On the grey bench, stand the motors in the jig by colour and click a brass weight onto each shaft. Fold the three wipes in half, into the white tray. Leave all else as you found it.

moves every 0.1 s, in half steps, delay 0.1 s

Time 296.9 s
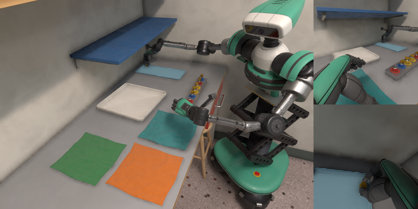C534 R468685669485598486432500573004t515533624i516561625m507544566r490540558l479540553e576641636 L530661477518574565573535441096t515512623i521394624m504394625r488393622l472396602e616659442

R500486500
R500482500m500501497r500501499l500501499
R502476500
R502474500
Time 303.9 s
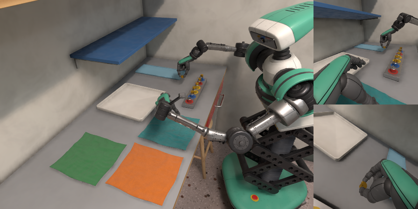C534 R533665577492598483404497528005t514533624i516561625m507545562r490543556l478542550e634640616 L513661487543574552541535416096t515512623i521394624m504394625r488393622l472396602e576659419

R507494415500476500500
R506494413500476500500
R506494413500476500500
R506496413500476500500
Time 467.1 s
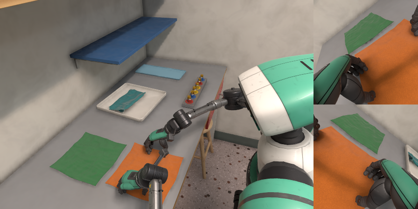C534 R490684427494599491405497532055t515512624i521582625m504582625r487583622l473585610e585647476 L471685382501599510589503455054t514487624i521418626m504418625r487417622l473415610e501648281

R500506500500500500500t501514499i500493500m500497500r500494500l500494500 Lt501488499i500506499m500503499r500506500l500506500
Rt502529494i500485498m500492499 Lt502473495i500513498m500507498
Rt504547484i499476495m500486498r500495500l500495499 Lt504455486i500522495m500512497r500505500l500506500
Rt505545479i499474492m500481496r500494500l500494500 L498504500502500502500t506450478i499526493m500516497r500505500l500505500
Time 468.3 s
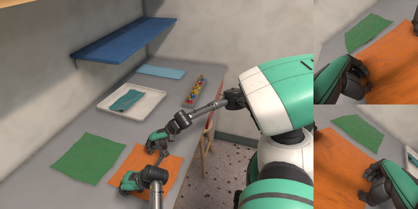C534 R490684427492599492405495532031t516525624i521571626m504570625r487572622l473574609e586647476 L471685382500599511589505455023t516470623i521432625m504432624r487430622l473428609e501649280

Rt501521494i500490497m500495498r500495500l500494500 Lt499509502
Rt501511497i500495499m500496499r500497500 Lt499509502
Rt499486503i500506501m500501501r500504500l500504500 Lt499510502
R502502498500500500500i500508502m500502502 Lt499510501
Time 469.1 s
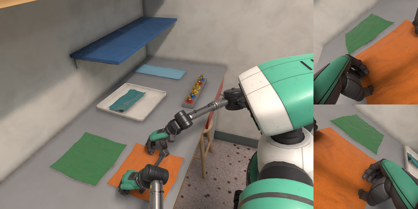C534 R490684427492599492405495532027t515527624i521569625m504569625r487571622l472572609e586647476 L471685382500599511589505455030t515475624i521430626m504428626r487430622l473428610e501649280

R500504500495500492500m500503501 L502506500497500492500
R500504500495500492500t500497501 L502506500498500494500t499509501m500502499
R502506498t500499500 L506506498498500496500
R506504498t500501500m500503502 L506504496t499504500
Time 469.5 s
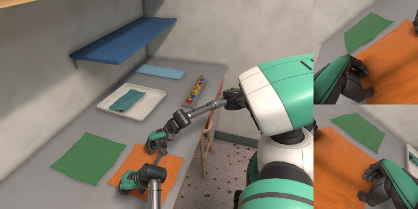C534 R490684427496599490405499532032t515522625i521569625m504569625r487571622l472572609e584647476 L471685382503599510590502456035t515480625i521430626m504429626r487430622l473428610e500648281

R508504495 L510504495t499503500
R510506495 L510504495
R510506495t500501500 L512504495t500499500i500503500r500502500l500501500
R510508493m500499501 L510504495t501488498i500507498m500503499r500506500l500506500e500494494
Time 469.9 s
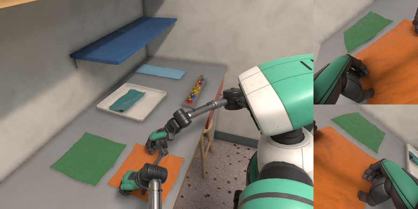C534 R491683427495599491405499532033t515523625i521569625m504573626r487571622l472572609e585647476 L472685381504599510590501456036t514481625i521430626m504429625r487430622l473428610e501648281

R510508495m500497500 L508504495t502480495i500511497m500505498
R508508495m500495500 L506504498t502480495i500509497m500506498r500505500l500505499
Lt501492498i500504499m500505499r500503500l500503499
Rm501492499 Lt500502501i500499501m500503500r500503500l500503500
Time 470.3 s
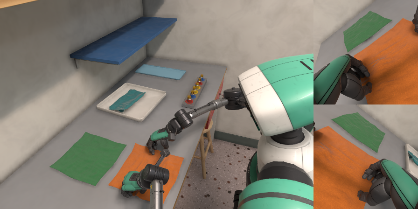C534 R492683427495599491405498532034t515524625i521569625m504576627r487571622l472572609e586647477 L473686381504599509590501456010t516462620i521441623m504432624r487436622l473434609e501648280

Rm501491498 Lt499507503i500497502
Rm501490498 Lt499507502r500502500l500502500
Rm500490498 Lt500505502m500503501r500502500l500502500
Rm500491498 Ll500502500
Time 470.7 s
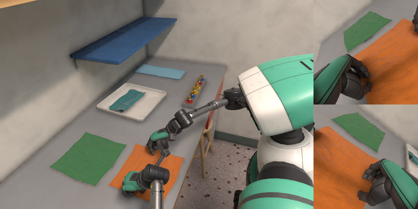C534 R492683427495599491405499532032t515524625i521569625m504572626r487571622l472572609e586647477 L473685381504599509590501456018t515468623i521438625m504432624r487439622l473437609e501648280

Rm500492498 Lt500502501r500502500
Ll500502500
R502502498 Lm500503500
Rt500502499m500499500r500497500l500497500 Lt500501500
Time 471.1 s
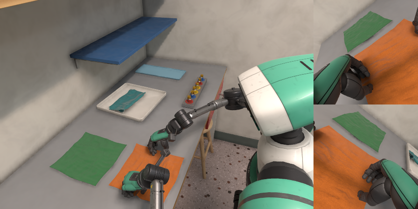C534 R492684426496599490405499532029t515524625i521569625m504566624r487571622l472572609e586647477 L473685381503599509590501456020t515471624i521438625m504433625r487441622l472439609e501648280

R502500500t501513497i500495499m500499500r500493500l500494500 Lt500502500i500498501m500502500r500497500l500497500
R502500500500500500500t502526492i500488497m500496499l500494500 Li500497501r500495500l500494500
Rt505539482i499479493m500491497 L504504500500502500500i500496501m500501500r500493500l500493500
R502500500502500502500t499491502i500504501m500502501r500499500 Lt500498500i500501500r500499500l500498500
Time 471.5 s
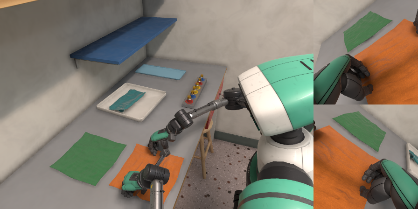C534 R493684426496599490405499532000t517548617i521558622m504562623r487564622l472566609e586647477 L473685381503599509589501455023t515472624i521436626m504433625r487436622l472434609e501648280

Rt498482507i500507503m500504502 L504504500500500502500t501488498i500507498m500504499r500504500l500504500
R502500500500500504500t500494504i500500501m500501501r500496500l500496500 Lt502475492i499515495m501507497
Rt499495503i500500501m500498501r500498500l500498500 L502504500502500502500t505461481i499522491m501513495r500504500l500504500
R500500500500500502500t500504499i500498499m499500500r500497500l500497500 Lt506463477i499521490m501514495r500503500l500503500
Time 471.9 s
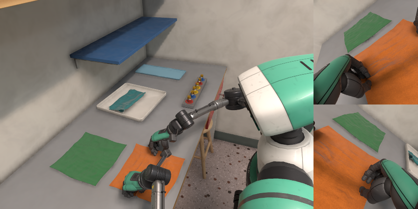C534 R493684426494599491405497532010t516538622i521562624m504563624r487562622l472564609e587647477 L474686381502599510589503455001t516458621i520444623m504438623r487440622l472438609e501648279

R500500498t502519492i500490496m500495498r500498500l500498500 Lt504470482i499518492m500509497
Rt500496501i500499501m500499501r500501500l500501500 Lt503476487i499517494m500505499r500503500l500503500
Rt500501500i500500501m500499500r500499500l500499500 Lt503482492i501514496m500503500l500503500
Rt499486504i500505502m500502501r500501500l500501500 Lt503489496i504511498m500501501r500503500l500503500
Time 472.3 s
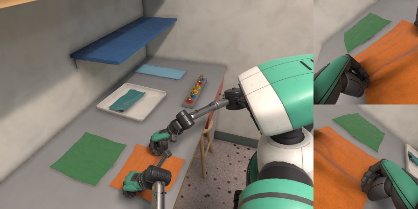C534 R493684426494599491405497532006t516539622i521560625m504561624r487561622l472563609e587647477 L474686381501599511589504455000t516456621i519443624m504443623r487443622l472442609e501648279

Ri500502501m500502501r500501500l501501500 Lt501494499i502508498r500503500l500503500
Lt500497500i500507499r501503500l500503500
Lt499500501i500505499m500500501
R498502500t500499501 Lt499501501i500504499r500502499
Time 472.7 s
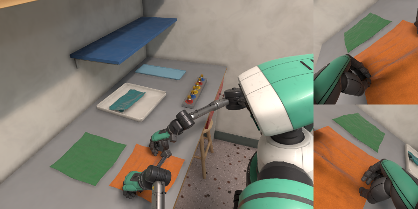C534 R493684426494599491405497532015t515532624i521562626m504561625r487562622l473564609e587647477 L474685381501599511589504455000t517458623i521444626m504442624r488447622l472445609e501648279

Lt499501501l500501500
Rm500502502 Lt499501500r500502500l500501500
hold
Rm499502502 Lt500501500l501501500
Rm499503502 Li500501500
Rm499504502r500501500l500501500 Lt500501500
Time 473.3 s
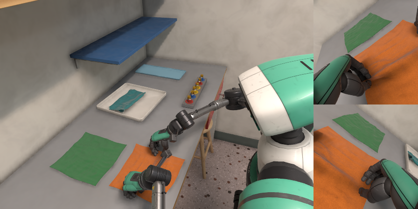C534 R493684426494599491405497532015t515531625i521562626m504560625r487562622l473564609e586647477 L474685381501599511589504455001t515461623i521446625m504443624r488449622l473447609e501648279

R500500500
R500494502t500498500i500502500m500507502r500502500l500503500 Lt500501501
R500490504500500498500t500497500i500503500m500508501r500503500
R498486506t500498500i500502500r500501500l500501500e498486504
R498488504t500496500i500504500m501503499r500504500l500504500
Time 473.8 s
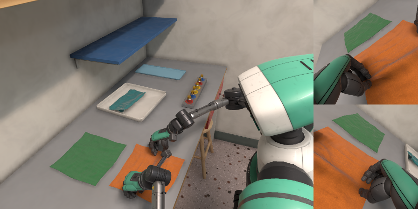C534 R493682427494599491405498532021t515529625i521564626m503567627r487565622l473567609e586646477 L474685381501599511589504455001t515461624i521446625m504443624r488449622l473447609e501648279

R496490504t500498500i500502500m501499499r500502500l500502500 Ll500501500
R496496502500500498500t500494500i500506500m500502499r500506500l500506500 Lr500501500
R494496502t500498500i500502500m500500499r500502500l500502500
R494498502t500494500i500506500m500505500r500506500l500506500
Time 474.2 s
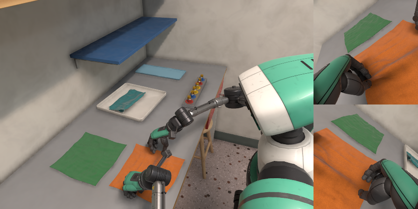C534 R492681427495599491405498532028t515525625i521568626m504569625r487569622l473571609e585645477 L474685381501599511589504455001t515461624i521446625m504443625r488449622l473448609e501648279

R496498502t500499500i500501500m500501500r500501500l500501500
R496498502t500493500i500506500m500507500r500506500l500506500
R496500502t500498500i500501500m500502500r500501500l500501500
R494500502t500493500i500506500m500507500r500506500l500506500
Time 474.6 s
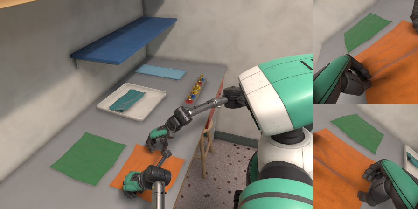C534 R491680428495600491405498532037t515521625i521573626m504573625r487573622l473576610e585645477 L474685381501599511589504455001t515461624i521446625m504443625r488450622l473448609e501648279

Rt500499500i500501500m500501500r500501500l500501500
R496500500t500494500i500507500m500506500r500507500l500507500
R496502502t500499500i500502500m500501500r500502500l500502500
R496504502498500498500t501493500i500507500m500506500r500507500l500506500
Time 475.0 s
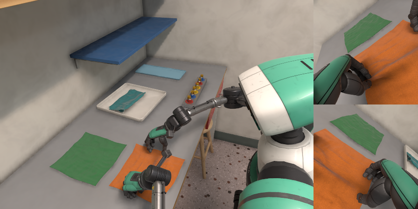C534 R490681428495599491405498532046t514516625i521578626m504578625r487578622l472581610e584645477 L474685381501599511589504455001t515461624i521446625m504443625r488450622l473448609e501648279

R498506502t501498500i500501500m500501500r500501500l500501500
R500506500t500493500i500506500m500506500r500506500l500506500
R500508500i500505500m500505500r500505500l500503500
R500510500l500504499
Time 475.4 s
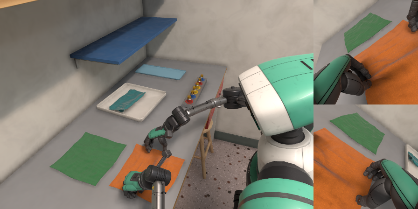C534 R490682428496599490405500532056t515511625i521583626m504582625r487583622l472586610e584646477 L474685381501599511589504455001t515461624i521446625m504443625r488450622l473448609e501648279

R500512500
R500510500
R500508500
hold
